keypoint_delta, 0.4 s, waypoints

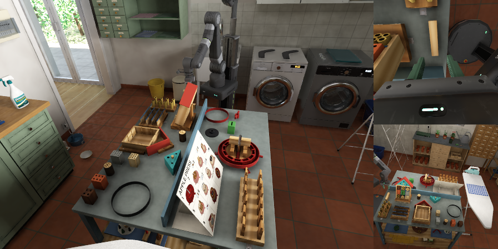R -11 801 1574, 0 100 0, 19 0 98, 50. Base. Camera 979, -2 59 81, 100 4 0

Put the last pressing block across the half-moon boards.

R503609495499499501502500500 B500500500
